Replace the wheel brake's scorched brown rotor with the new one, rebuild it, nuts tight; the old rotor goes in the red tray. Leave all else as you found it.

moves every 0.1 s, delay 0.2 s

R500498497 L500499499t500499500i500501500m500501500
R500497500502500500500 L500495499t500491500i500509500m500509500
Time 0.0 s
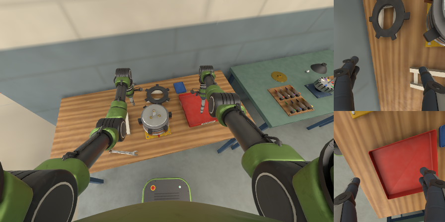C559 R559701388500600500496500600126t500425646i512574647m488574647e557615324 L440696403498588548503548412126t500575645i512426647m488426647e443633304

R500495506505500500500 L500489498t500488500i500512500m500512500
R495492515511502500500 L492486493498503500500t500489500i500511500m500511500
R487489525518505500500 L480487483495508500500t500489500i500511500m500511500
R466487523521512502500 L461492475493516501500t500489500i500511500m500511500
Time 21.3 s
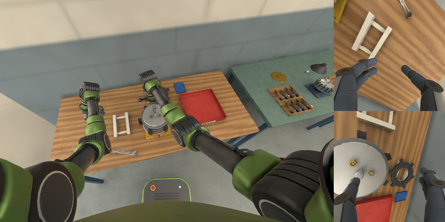C559 R471688381478592531445462574126t500425646i512574647m488574647e520629302 L383702359500600500427500431052t500535646i512466646m488466646e427642290

R494503483494453492500
R497509483493460493500
R499515487495473495500
R500516491497485497500
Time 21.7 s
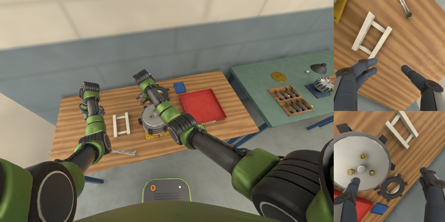C559 R468689376474596513412471538126t500425646i512574647m488574647e517626303 L383702359500600500427500431052t500535646i512466646m488466646e427642290

R501513495
hold
hold
hold
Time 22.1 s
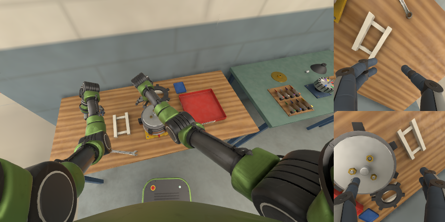C559 R468694374475597507407474526126t500425646i512574647m488574647e515625304 L383702359500600500427500431052t500535646i512466646m488466646e427642290

hold
R504502498501500505500
R505505494503500509500
R506506479503501509500
R505506467
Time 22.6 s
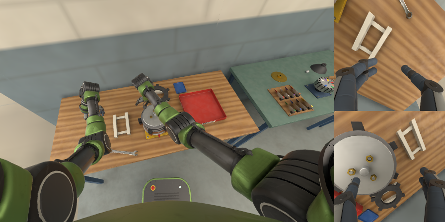C559 R469695374472596508408471526126t500425646i512574647m488574647e517627302 L383702359501600500427500431052t500535646i512466646m488466646e427642290

R505509469501500503500
R506514481
R510512496
R514508506
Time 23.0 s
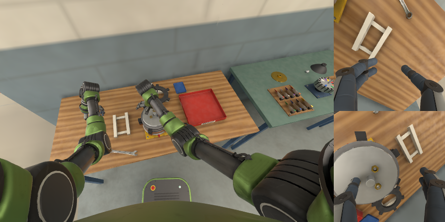C559 R470698366467594510410465526126t500425646i512574647m488574647e522637294 L383701359500600500427500431052t500535646i512466646m488466646e427642291

R515503512
R512501515
R506500518t500499499
R498500519
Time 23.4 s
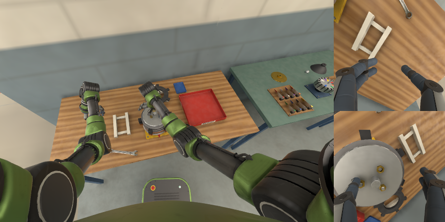C559 R474700368467594509410466527126t500423645i512574647m488574647e524637296 L383702360501600500427500431052t500535646i512466646m488466646e427642291

R490500514t500504502
R485498508t500506503
R485490503t500507504
R489484497t500510504
